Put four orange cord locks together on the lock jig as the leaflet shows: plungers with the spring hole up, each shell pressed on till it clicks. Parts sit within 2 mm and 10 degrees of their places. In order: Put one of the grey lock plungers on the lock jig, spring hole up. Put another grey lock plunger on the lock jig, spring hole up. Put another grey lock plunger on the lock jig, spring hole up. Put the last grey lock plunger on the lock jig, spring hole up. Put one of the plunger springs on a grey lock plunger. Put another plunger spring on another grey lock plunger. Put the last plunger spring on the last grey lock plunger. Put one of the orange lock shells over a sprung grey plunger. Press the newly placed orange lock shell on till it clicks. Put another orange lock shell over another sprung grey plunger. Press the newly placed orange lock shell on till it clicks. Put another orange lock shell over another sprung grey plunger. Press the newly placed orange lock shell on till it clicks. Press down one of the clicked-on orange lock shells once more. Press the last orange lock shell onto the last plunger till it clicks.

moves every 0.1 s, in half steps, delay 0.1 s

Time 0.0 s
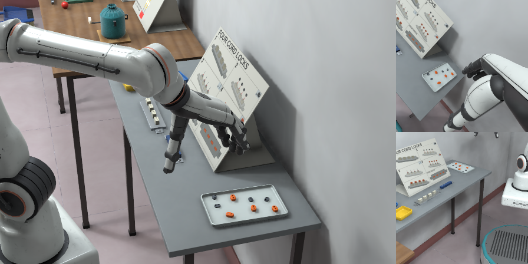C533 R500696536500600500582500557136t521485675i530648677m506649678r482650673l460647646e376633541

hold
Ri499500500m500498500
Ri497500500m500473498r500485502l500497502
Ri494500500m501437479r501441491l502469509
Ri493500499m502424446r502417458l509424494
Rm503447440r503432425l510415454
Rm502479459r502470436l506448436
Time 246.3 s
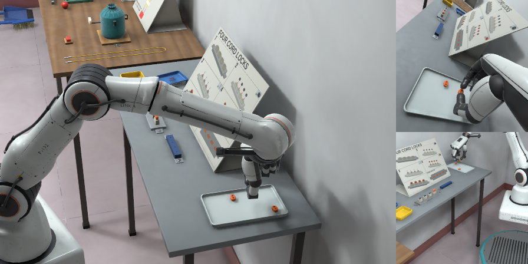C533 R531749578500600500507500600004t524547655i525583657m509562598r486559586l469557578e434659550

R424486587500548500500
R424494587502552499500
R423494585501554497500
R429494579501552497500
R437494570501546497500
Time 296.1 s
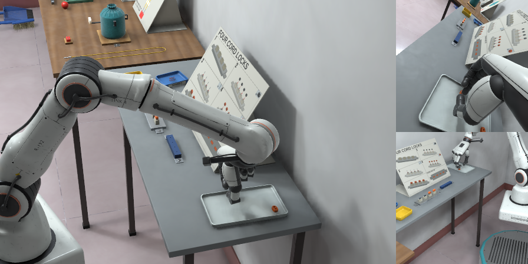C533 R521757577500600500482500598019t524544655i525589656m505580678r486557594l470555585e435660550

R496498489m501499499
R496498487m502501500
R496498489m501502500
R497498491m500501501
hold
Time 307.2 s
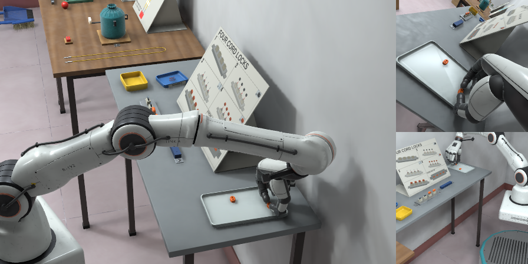C533 R549764573500600500464500593004t525547655i526583657m509562599r486558588l470556580e463689548

hold
R498496501
R498490501
R498480501
R498470501
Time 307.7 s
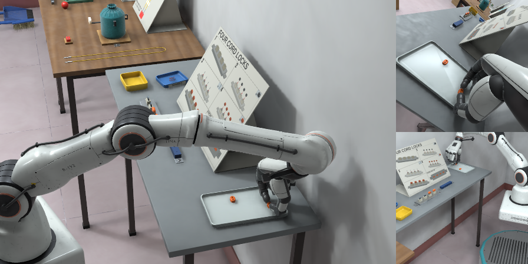C533 R549763573500600500464500593004t524547655i525583657m509562597r486558586l470557578e463689548

R494450502
R491422503
R477414514500504500500
R456428527501512502500
R442442536501516502500
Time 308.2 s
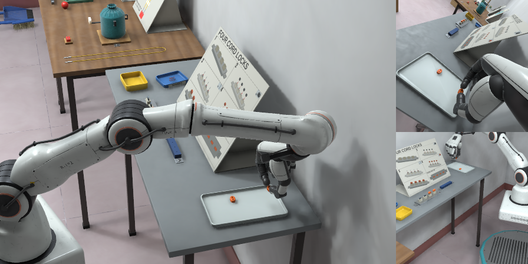C533 R546746575501600500467500594004t524547655i525583657m509562597r486558586l470557578e456680549

R434456541500518500500
R425470548500520500500
R418480553500520500500
R411480555500524500500
R406478559500528500500
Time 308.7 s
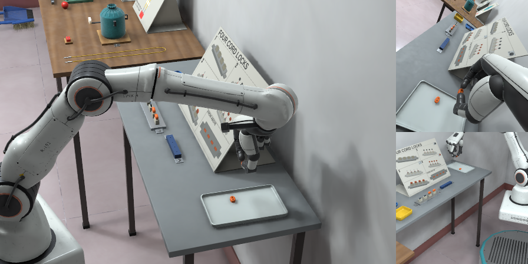C533 R527738588501600500485500599004t524547655i525583657m509562597r486558586l470557578e431657553

R399478563502530499500
R394478567503534501500
R390478568503536501500
R392476568502538499500
R392476568500538500500
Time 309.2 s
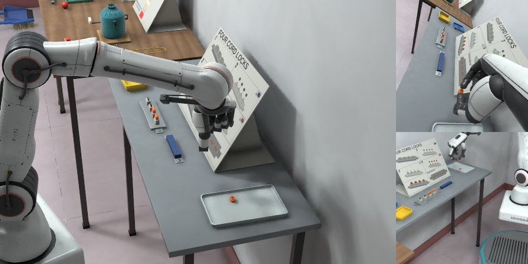C533 R499733605500600500517500599004t524547655i525583657m509562597r486558586l470557578e395646554

R394478567500538500500
R406482565502536499500
R422486562502532499500
R433490565502528499500
R449498570503526501500
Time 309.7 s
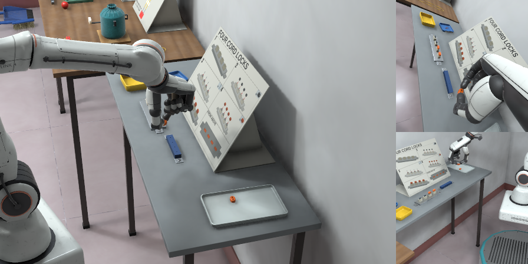C533 R474728623501600499549501587004t524547655i525583657m509562597r486558586l470557578e372647543

R466504575503526501500
R477510577502526499500
R484512584502526499500
R489516588502528499500
R495518592502528499500
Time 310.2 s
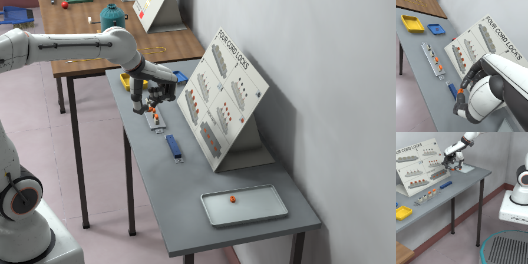C533 R466730645500600499569500572004t524547655i525583657m509562597r486558586l470557578e380646544

R495520599502530499500
R495520605502530499500
R494522616502532499500
R494526622502532499500
R495530624502532499500
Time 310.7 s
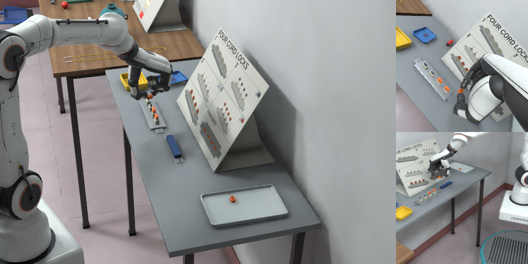C533 R464736674500600499587501550004t524547655i525583657m509562597r486558586l470557578e394647568

R494536620501530497500
R494550595501524497500
R497562560502518499500
R501554527504512499500
R500536506504508499500
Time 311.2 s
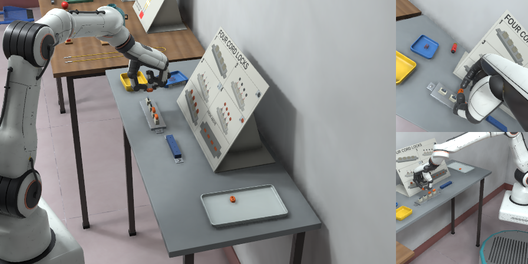C533 R463749700500600499596500529004t524547655i525583657m509562597r486558586l470557578e400656593

R501516496
hold
hold
hold
hold
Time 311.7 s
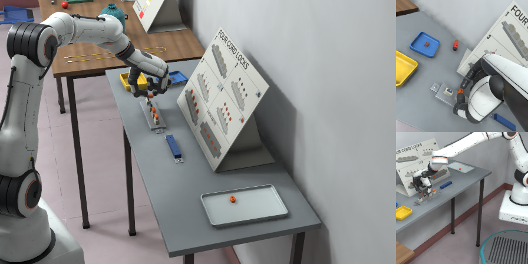C533 R463753700501600500596500527004t524547655i525583657m509562597r486558586l470557578e400656593

hold
hold
R501496496
hold
R501498496
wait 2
R497506503477500495500
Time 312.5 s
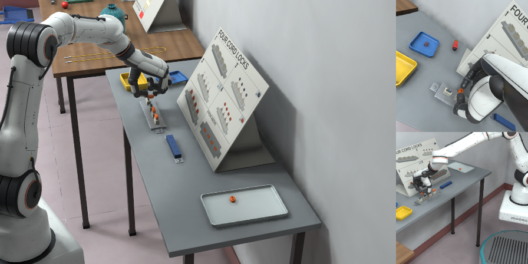C533 R463753700501600500596500527004t524547655i525583657m509562597r486558586l470557578e400656593

R494516506454500488500
R493522511444500485500
R495520510442498484500
R496518508444498485500
R496518506451500487500
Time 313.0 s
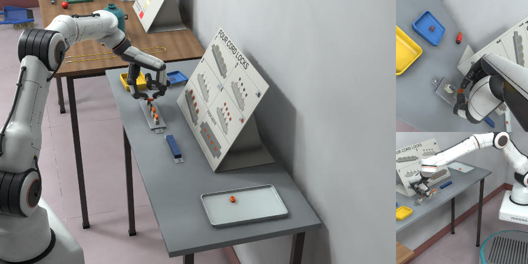C533 R463757700512590459596500527004t524548655i525583657m509562597r486558586l470557578e401675617

R496516501470500491500
R496512499
R499504496
R501504497
R501506497
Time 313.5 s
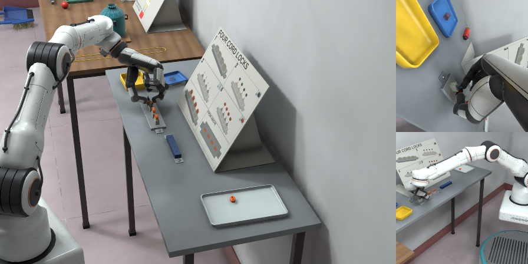C533 R463759700516581443596500527004t524548655i525583657m509562597r486558586l470557578e401683623

R501506496
R501504496
R501502496
R499502496
R498502494503500501500
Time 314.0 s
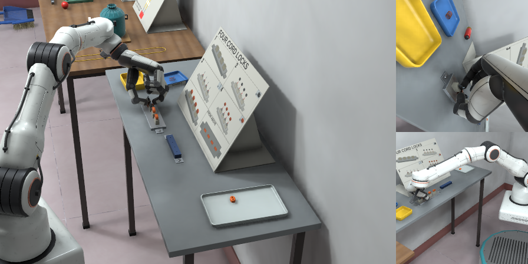C533 R463761699516581443596500527003t524548655i525583657m509562597r486558586l470557578e401684623

R500500494507500502500
R500500494509502503500
hold
hold
Rt500502500
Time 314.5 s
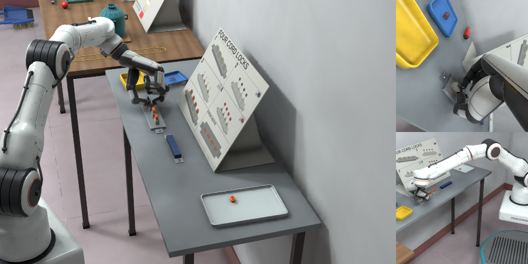C533 R463761699514584447596500526004t524548654i525583657m509562597r486558586l470557578e401681621

Rt500501500i500499500
Rt500499500i500501500
hold
Rt500498500i500502500
Rt500497500i499502500
Rt500498500
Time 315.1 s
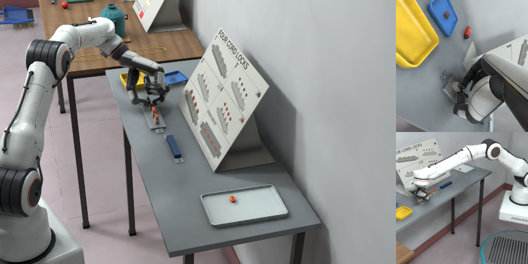C533 R463762699514584447596500526006t524546655i525585657m509562597r486558586l470557578e401681621

Rt501500500i500501500
R499496498503498501500t500501500i500502500m500500503r500500503l500500502
R503496495520498508500t500501500
R505496490539500516500m500500503r500500503l500500502
R504494486549502521500m500500503r500500503l500500502
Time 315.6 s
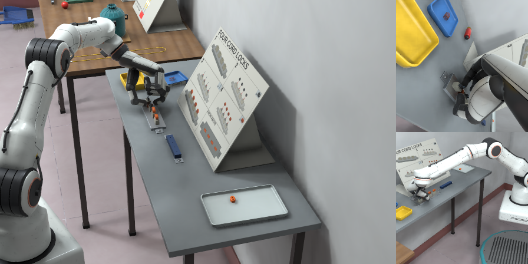C533 R463762699511589455596502527008t524546655i525588657m509562600r486558589l469557580e402673615

R503496489552504523500m500500503r500500503l500500502
R503496489549504521500m500500503r500500503l500500502
R503498491544504519500m500500503
R502496493529504511500m500500503r500499502l501499501
Rl501499501
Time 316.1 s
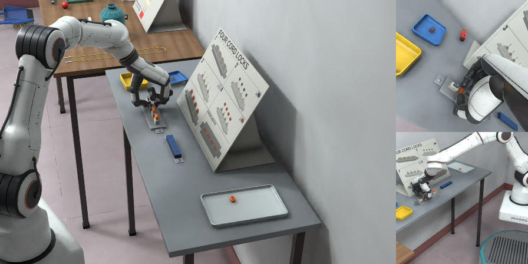C533 R463763699493600495596508527008t524546655i525588657m509562604r486558593l469557583e403659597

Rl501499501
Rl501499501
R499498496501500502500t500502500i500497500
Rt500505500i500495500
R501500497i500495500
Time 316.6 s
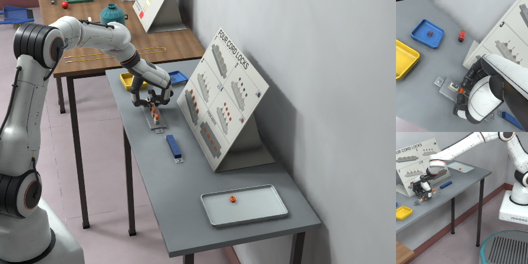C533 R463762699491600497596509527006t524547655i525587657m509562605r486557594l470555584e403659596

Rt500504500i501494500
Rt501500499i501498499m500500499r500500499l500500499
R499498498t501501498m500500496r500500496l500501497
R497494499i500499498m500499495l501501496
R498490501t500504499i500498499m500500495r500500496
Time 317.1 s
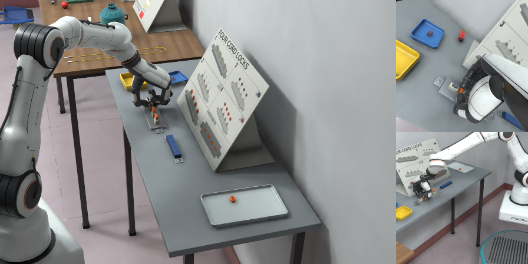C533 R463762699491600497596509526004t525547655i526584657m509562603r486557592l470556582e403659597

R498486501m500500496r500501497l500501497
R498484501
R499478503i500497499m500500498r499501497
R500476500
R499476498
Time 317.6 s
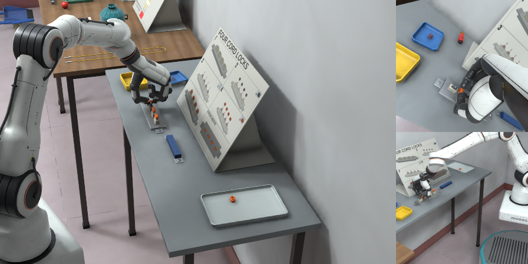C533 R462758700491600497596509527003t524548655i525584657m509562597r486558587l469557578e403659596

R501478496502496499500
R501478497502488499500
R501482496502468499500
R498490494501446497500
R500494494501440497500
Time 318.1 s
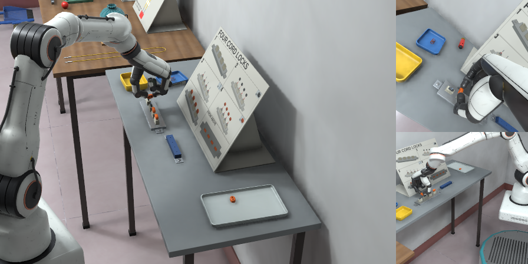C533 R463754700493600496590508543003t524548655i525584657m509562597r486558587l469557578e402656591

R500494494504442499500
R499494492504444499500
R501496491504448499500
R502496493504452501500
R502498493505456503500
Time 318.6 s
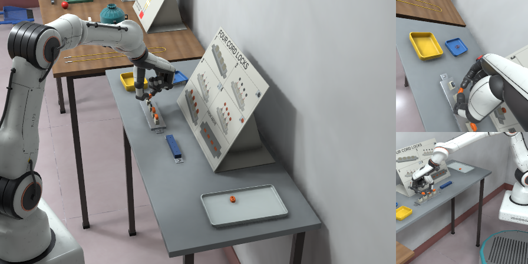C533 R463753698498600495556506583003t524548655i525584657m509562597r486558587l469557578e404654585

R502498493505456503500
R502500493504454501500
R500500494504456501500
R500498494505456503500
R502496493505452503500
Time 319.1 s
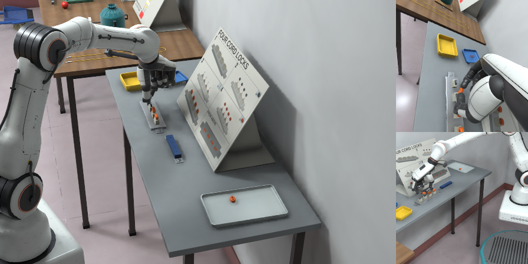C533 R463753697501600497517503598003t524548655i525584657m509562597r486558587l469557578e409655585

R501498491505446503500
R501500491503448503500
R502500493503462503500
R503500495501478504500
hold
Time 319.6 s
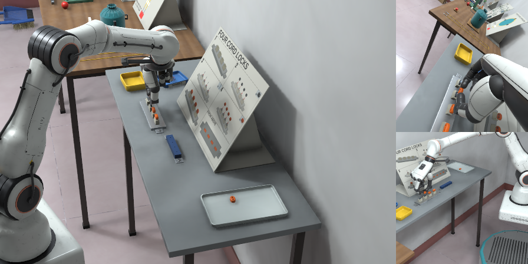C533 R464753696501600500476500597003t524548655i525584657m509562597r486558587l469557578e415658588

R501498497501498502500
R499498496
hold
hold
R500500500494510506500
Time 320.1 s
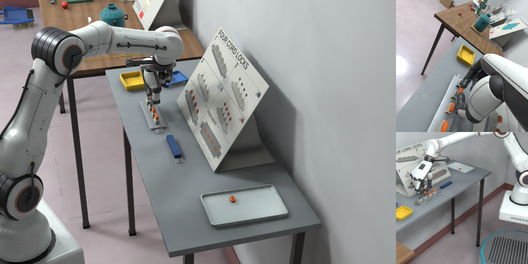C533 R464753696500600500474500596003t524548655i525584657m509562597r486558587l469557578e416659589

R503504501489516512500
R504506501489510516500
R504504499489504518500
R504504499492500515500
R501506497497500509500
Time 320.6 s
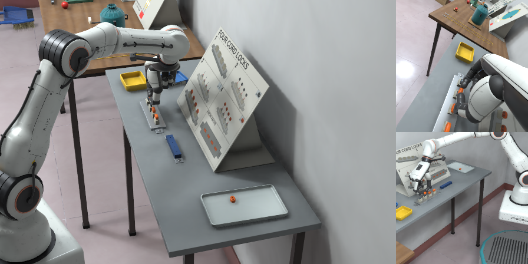C533 R464755696487599491481506598003t524548655i525584657m509562597r486558587l469557578e421664594

R501504497500500506500
R501502497
hold
R499500498500500500500
hold
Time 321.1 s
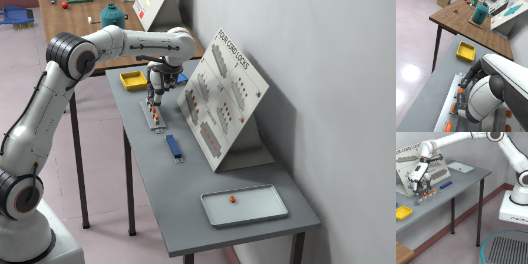C533 R464756696483598490480506598003t524548655i525584657m509562597r486558587l469557578e422665595

hold
hold
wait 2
R499498498497500499500
R497498497
R497500497499500498500
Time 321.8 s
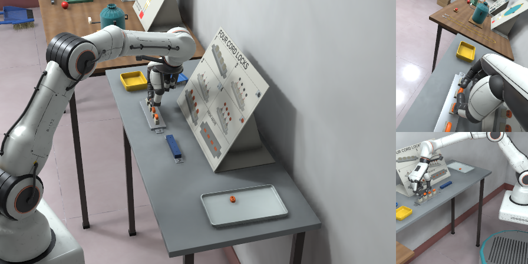C533 R464756696484598489480507598003t524548655i525584657m509562597r486558587l469557578e422665595

R499500496502500493500
R497498497504500488500
R495496497505500484500
R495498497504500482500
R495500497504500482500
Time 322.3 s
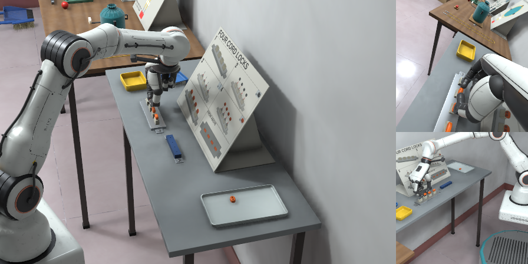C533 R464757696493599492481507598003t524548655i525584657m509562597r486558587l469557578e418661592

R496498495507500483500
R497498497506500485500
hold
R499498498
hold
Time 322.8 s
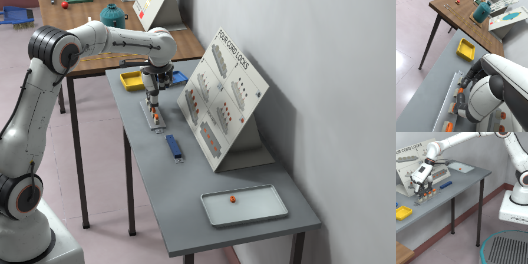C533 R464757696504600495482506598003t524548655i525584657m509562597r486558587l469557578e414658589

hold
hold
hold
hold
Rt501503498i500498499r500501499
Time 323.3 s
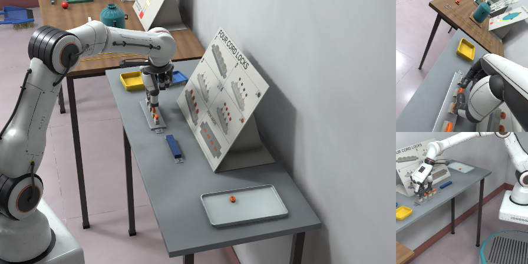C533 R464757696504600495482506598003t524548655i525584657m509562597r486558587l469557578e414658589

Rt500501499i500499500
Rt500499500i500501500r500499500
Rr500499500
Rt500498500i500502500
Rt500498500i500503500m500500501r500500501l500500501
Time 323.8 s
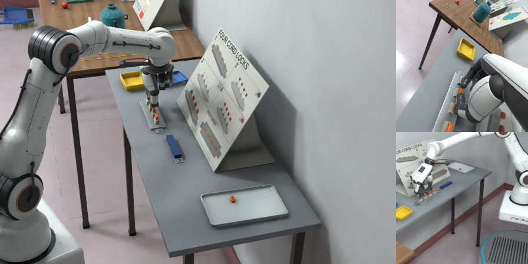C533 R464757696504600495482506598005t524547655i525585657m509562597r486557586l469557578e414658589

Rt500499500m500500503r500500503l500500502
Rl500500502
Rm500500506r500500503l500500502
R499494496m500499504r500500503l501500502
R499488496i500499499m500500503r500500503l501500502
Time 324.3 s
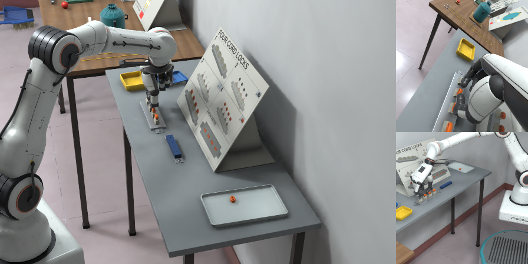C533 R464757696504600495482506598007t524546655i525588657m509561603r486557591l469557581e414658589

R499484498m500501502r500500503l501500502
R499484498l500499502
R499488498
Rl501499501
hold
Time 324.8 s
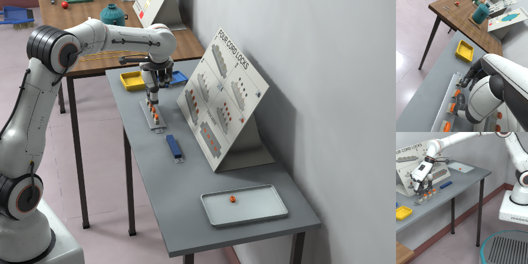C533 R464754696504600495482506598007t524546655i525587656m509562605r486557594l470556584e413658588

hold
R501498496504490505500t500505499i500496500
R502498493509484509500i500495500
R504498492509488508500i500495500
Rt500503500i500496500
R499500496
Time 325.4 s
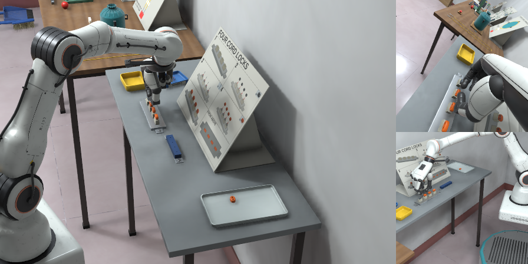C533 R464754696500600500474500596000t524551654i526582657m509562605r486557594l470556584e416659588

R499502496t500503500i500498500
R499504496t500500499i500498499r500500499l500500499
R499506498t500501500i500499500r500500501l500500501
R499506498i500498499r500500499l501500500
R499506498m500500497r500501497l500500498
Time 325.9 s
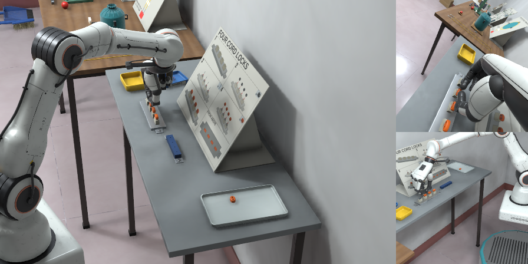C533 R464755695500600500474500597000t524553654i526580657m509562605r486557594l470556584e416659589

R499504498i500499500m500500501r500500499l500499500
R499506496i500500501r500500501l500500501
R501506496i500501501
R501506496
R499504498
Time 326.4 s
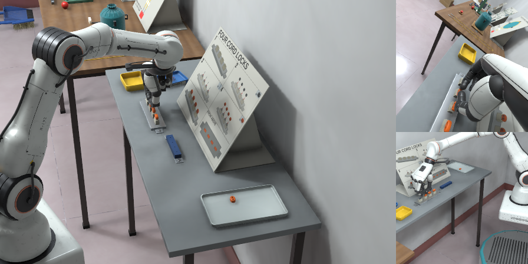C533 R464757696500600500474500597000t524554654i526580656m509562605r486557593l470556585e416659589

R498504501i499500501
R499504503
R499502503t501500501
Rt501499502
hold
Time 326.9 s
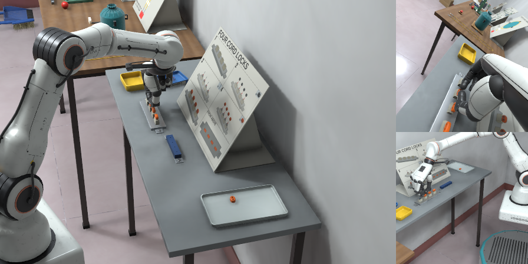C533 R464757696500600500474500597000t524554653i526580657m509562605r486557593l470556585e416660590

hold
R500504494t500499502i500499499
R499504492
R501502491t500498503
R501504491
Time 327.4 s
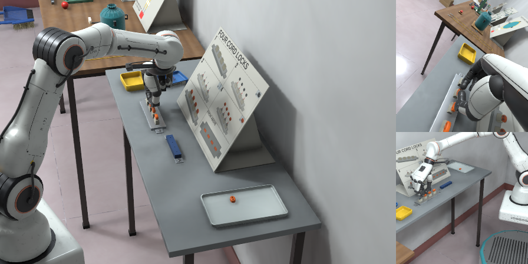C533 R464757696500600500474500597000t524555654i526580657m509562605r486557593l470556585e416659589

R501504491
R501504489t500498502
R501504489
R501506489
R501506489t500498501
